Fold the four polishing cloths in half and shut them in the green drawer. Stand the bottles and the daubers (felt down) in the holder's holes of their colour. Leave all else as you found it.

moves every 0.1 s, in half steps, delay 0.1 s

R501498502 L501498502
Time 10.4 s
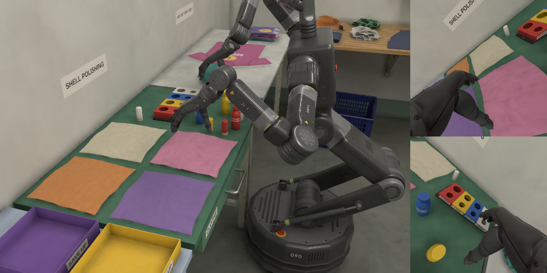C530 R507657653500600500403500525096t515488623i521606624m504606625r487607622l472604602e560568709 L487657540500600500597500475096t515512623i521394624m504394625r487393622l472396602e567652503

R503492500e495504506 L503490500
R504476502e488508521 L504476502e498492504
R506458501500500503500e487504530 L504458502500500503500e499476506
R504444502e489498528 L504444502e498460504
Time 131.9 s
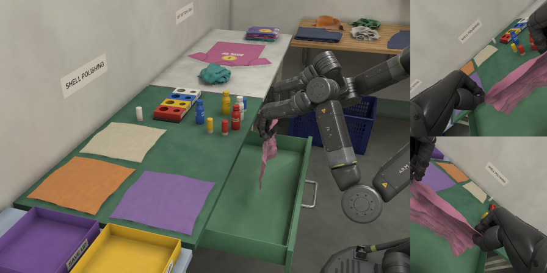C530 R560650554480598504404480520000t516536623i522548625m504547624r488552621l472590609e634652598 L544645507481598509589521460000t515459624i522448626m502453624r487453622l472451609e596659443

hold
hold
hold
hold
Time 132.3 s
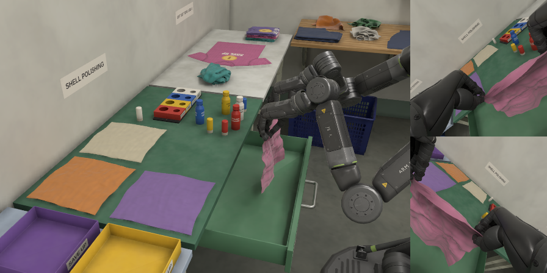C530 R560650554480598504404480520000t516536623i522548625m504547624r488552621l472590609e634652598 L544645507481598509589521460000t515459624i522448626m502453624r487453622l472451609e596659443

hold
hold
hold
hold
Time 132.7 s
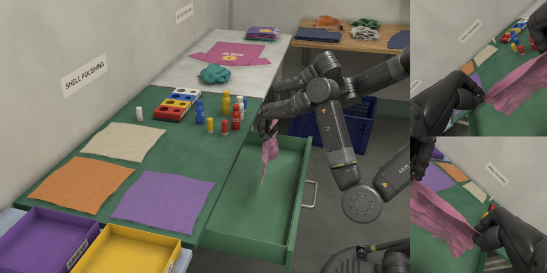C530 R560650554480598504404480520000t516536623i522548625m504547624r488552621l472590609e634652598 L544645507481598509589521460000t515459624i522448626m502453624r487453622l472451609e596659443

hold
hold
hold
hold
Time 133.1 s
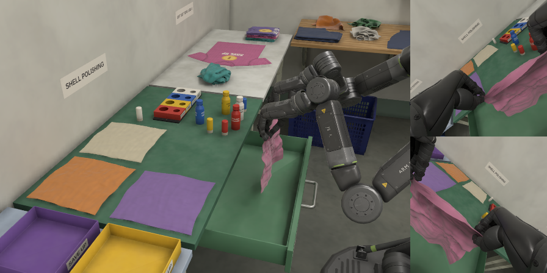C530 R560650554480598504404480520000t516536623i522548625m504547624r488552621l472590609e634652598 L544645507481598509589521460000t515459624i522448626m502453624r487453622l472451609e596659443

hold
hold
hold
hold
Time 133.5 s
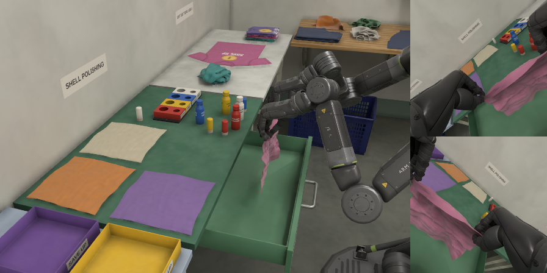C530 R560650554480598504404480520000t516536623i522548625m504547624r488552621l472590609e634652598 L544645507481598509589521460000t515459624i522448626m502453624r487453622l472451609e596659443

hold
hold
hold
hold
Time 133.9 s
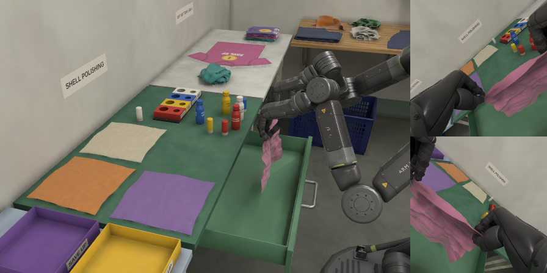C530 R560650554480598504404480520000t516536623i522548625m504547624r488552621l472590609e634652598 L544645507481598509589521460000t515459624i522448626m502453624r487453622l472451609e596659443

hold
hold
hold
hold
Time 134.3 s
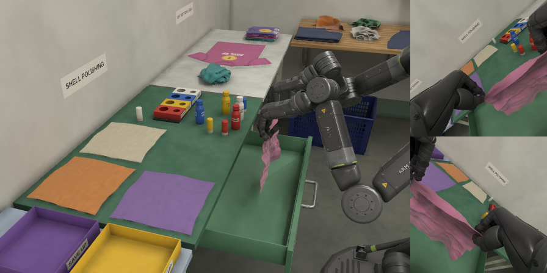C530 R560650554480598504404480520000t516536623i522548625m504547624r488552621l472590609e634652598 L544645507481598509589521460000t515459624i522448626m502453624r487453622l472451609e596659443

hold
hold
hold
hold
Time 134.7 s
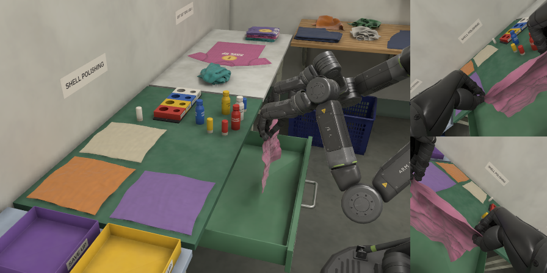C530 R560650554480598504404480520000t516536623i522548625m504547624r488552621l472590609e634652598 L544645507481598509589521460000t515459624i522448626m502453624r487453622l472451609e596659443

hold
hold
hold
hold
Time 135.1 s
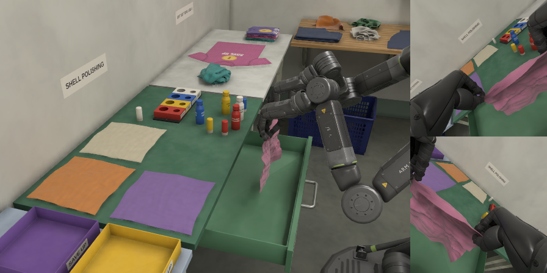C530 R560650554480598504404480520000t516536623i522548625m504547624r488552621l472590609e634652598 L544645507481598509589521460000t515459624i522448626m502453624r487453622l472451609e596659443

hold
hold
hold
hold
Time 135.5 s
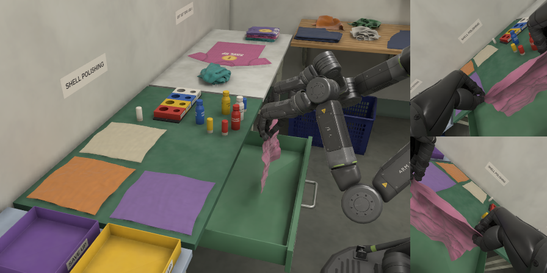C530 R560650554480598504404480520000t516536623i522548625m504547624r488552621l472590609e634652598 L544645507481598509589521460000t515459624i522448626m502453624r487453622l472451609e596659443

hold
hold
R506500508 L505498504
R510502513 L507500510
R514504522 L513504518
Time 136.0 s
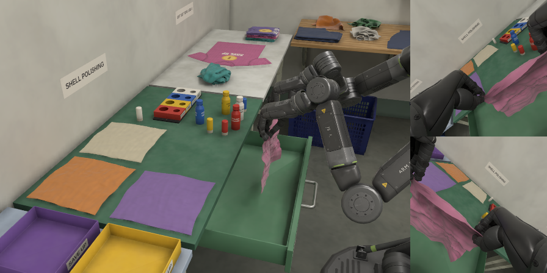C530 R560650555480598504404480520000t516536623i522548625m504547624r488552621l472590609e634652599 L545645508481598509589521460000t515459624i522448626m502453624r487453622l472451609e596659443

R516506528 L517506522
R520508533 L520506527
R521508534 L520506530
R521508534 L520506530
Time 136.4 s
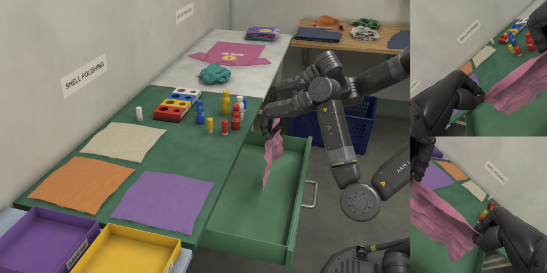C530 R563651560480598504404480520000t516536623i522548625m504547624r488552621l472590609e639654603 L548647513481598509589521460000t515459624i522448626m502453624r487453622l472451609e596660447

R522508533 L520508530
R522510533 L522508529
R524508535 L523508530
R521508534 L523508530
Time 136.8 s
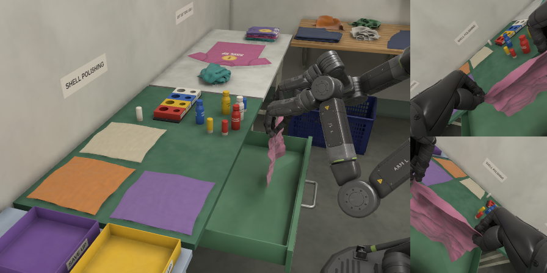C530 R567653566480598504404480520000t516536623i522548625m504547624r488552621l472590609e645655608 L552648519481598509589521460000t515459624i522448626m502453624r487453622l472451609e597661451

R521508534 L520508530
R521510534 L520510530
R522508533 L520508530
R520508530 L519508526e500500513
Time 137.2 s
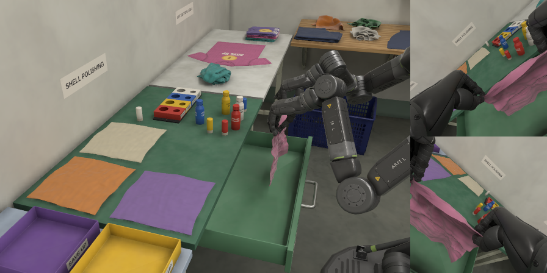C530 R571655572480598504404480520000t516536623i522548625m504547624r488552621l472590609e652655612 L556651525481598509589521460000t515459624i522448626m502453624r487453622l472451609e598663456

R518506527 L517506522e494494505
R513506520 L512504516e489490498
R511502514 L508502511e489490498
Le492494496
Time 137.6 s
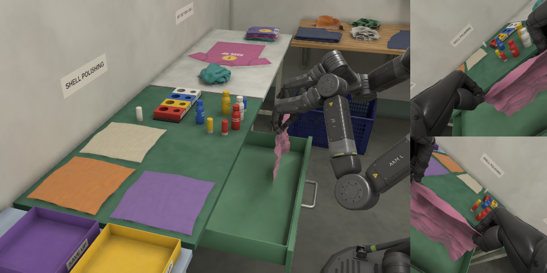C530 R574656577480598504404480520000t516536623i522548625m504547624r488552621l472590609e657655615 L558652530481598508589521460000t515459624i522448626m502453624r487453622l472451609e597661457

hold
L500498497
hold
R501500502
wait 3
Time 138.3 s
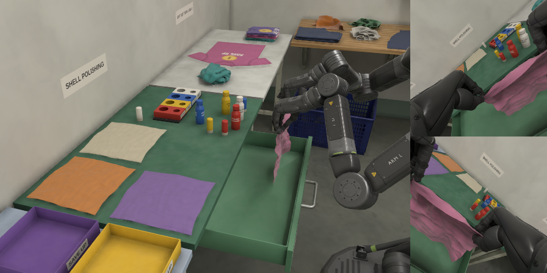C530 R574656577480598504404480520000t516536623i522548625m504547624r488552621l472590609e657655616 L559652530481598509589521460000t515459624i522448626m502453624r487453622l472451609e597661457

R497504502501502502500 L496504498
R491510504 L489508498
R484516505 L483516500
R478520507 L478520501500498500500
R474524509 L474526502
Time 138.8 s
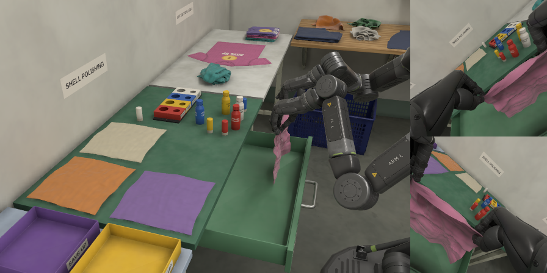C530 R572658578480598504404479521000t516536623i522548625m504547624r488552621l472590609e657655615 L557654531481598509589521460000t515459624i522448626m502453624r487453622l472451609e597661456

R473526510e504502502 L472526503
R473528510e504502502 L472528503
R474528512 L472528503
R473530510 L471528504
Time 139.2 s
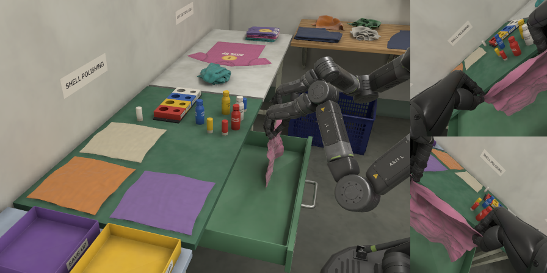C530 R567664580480598504404479521000t516536623i522548625m504547624r488552621l472590609e657656615 L552660532481598509590521461000t515459624i522448626m502453624r487453622l472451609e598662455

R473528510 L471526504
R473528510 L471528504
R476528511 L472528503
R476530511 L472528503
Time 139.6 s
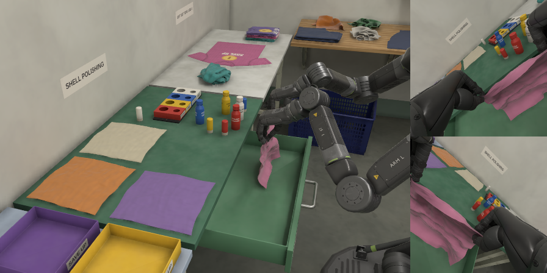C530 R561669582480598504404480521000t516536623i522548625m504547624r488552621l472590609e656657613 L546665534481598509590521461000t515459624i522448626m502453624r487453622l472451609e598663455

R476530511 L474528505
R474530509 L474528505
R474530509 L472530503
R474530509 L474530502
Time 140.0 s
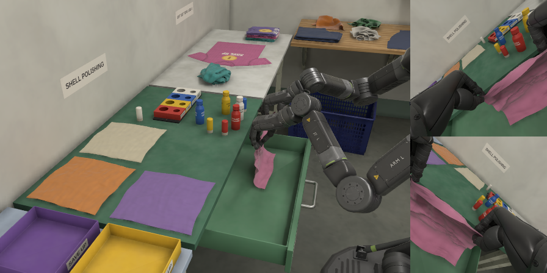C530 R556675583480598504404480521000t516536623i522548625m504547624r488552621l472590609e655658611 L541671536481598509590520461000t515459624i522448626m502453624r487453622l472451609e599663455

R476530511 L474530502
R477532510 L475530504
R477532510 L475530504
R477532510 L475530504
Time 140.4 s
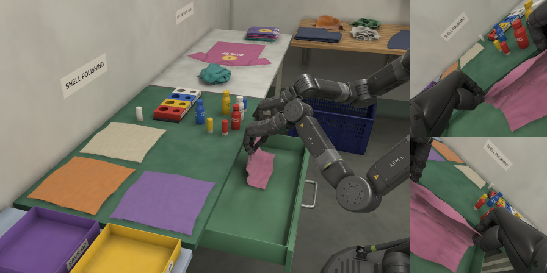C530 R551681585480598504404480521000t516536623i522548625m504547624r488552621l472590609e654659609 L536677537481598509590521461000t515459624i522448626m502453624r487453622l472451609e599663456

R477532510 L475530504
R480530510 L478528504
R484526509 L481524502
R488520507 L486518501
